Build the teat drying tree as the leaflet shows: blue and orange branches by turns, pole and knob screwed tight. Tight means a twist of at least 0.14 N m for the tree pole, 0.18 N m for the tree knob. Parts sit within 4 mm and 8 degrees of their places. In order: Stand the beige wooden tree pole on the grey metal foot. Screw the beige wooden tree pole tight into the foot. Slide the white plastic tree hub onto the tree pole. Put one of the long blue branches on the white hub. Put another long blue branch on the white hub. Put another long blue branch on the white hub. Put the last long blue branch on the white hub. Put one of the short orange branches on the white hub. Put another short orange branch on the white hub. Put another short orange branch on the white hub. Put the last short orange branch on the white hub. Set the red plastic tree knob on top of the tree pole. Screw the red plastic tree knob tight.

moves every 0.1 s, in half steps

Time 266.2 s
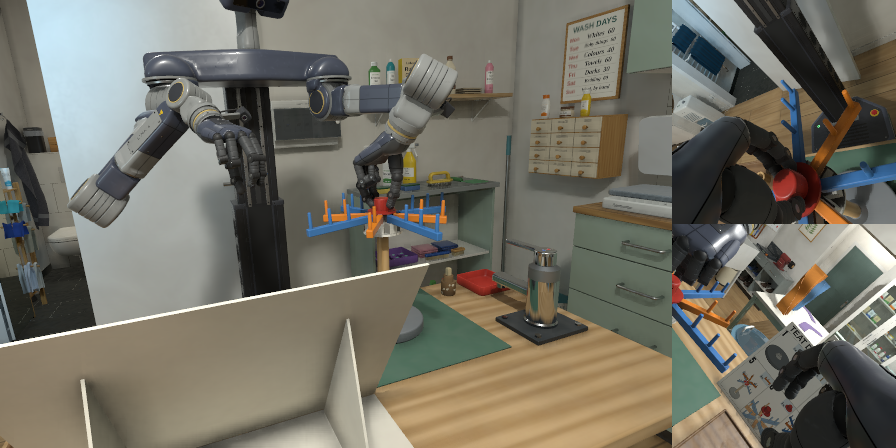C514 R458522425519595474568468434037t515521624i524572625m507572625r490540566l479539559e369530458 L520535437499600500571501430022t516472625i524435625m507435626r490457556l478459551e550483489

hold
hold
Lm500507498
L499496501
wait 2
Lt499493498i500504499m500504498
Lt500499500i500501500m500501500
L500496503500494500500t500501500i500499500m500499500
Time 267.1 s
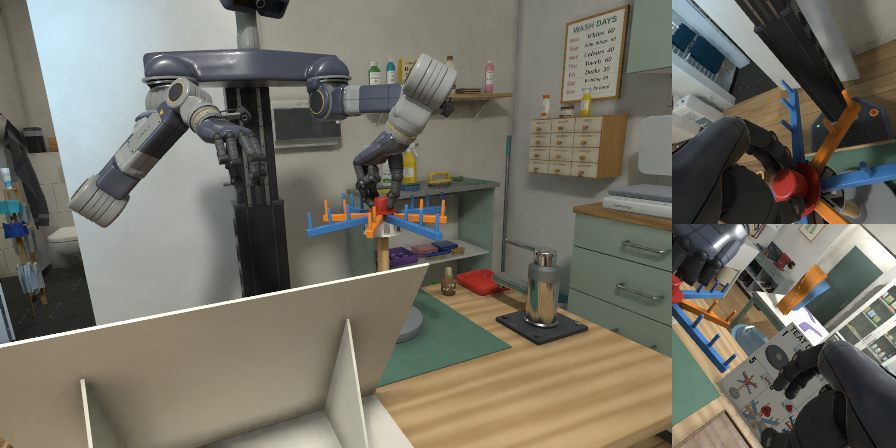C514 R458522425519595474568468434037t515521624i524572625m507572625r490540566l479539559e369530458 L520535437500600500571500430023t516473625i524434625m506434626r490457556l478458551e550483489

L500496503500486500500t500503500i500497500m500498500
L499498501500468500500t500503500i500496500m500497500e515502516
L500498503500450500500t500506500i500494500m500493500r500501501l500501501
L501500504499426499500i500494500m500494500r500500503l501502504e546510559
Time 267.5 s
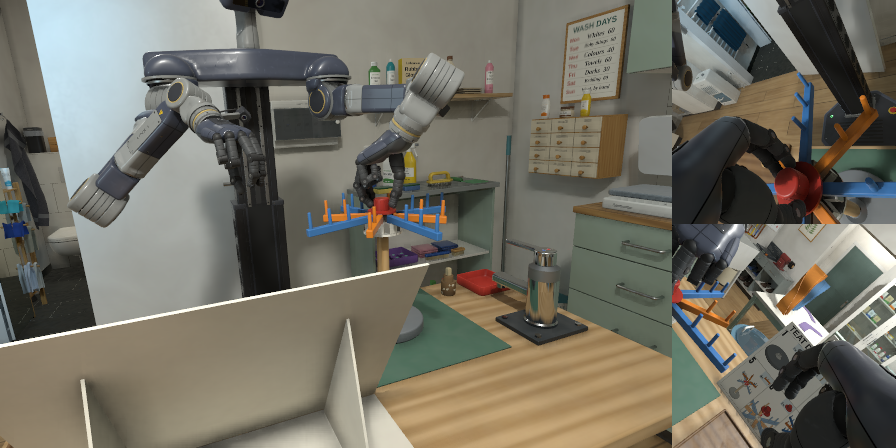C514 R457522425519595474568468434037t515521624i524572625m507572625r490540566l479539559e368530459 L520535436500600500586500448032t515476625i524429625m506430626r490457556l478458551e554484494

L500500503499404499500i500497500m500496499r500501504l500501503
L499500504500396500500r500503504l501502505e554506590
L499498504499394501500r500502505l500500503
L499498504499394501500r500500504l500500503e538490591
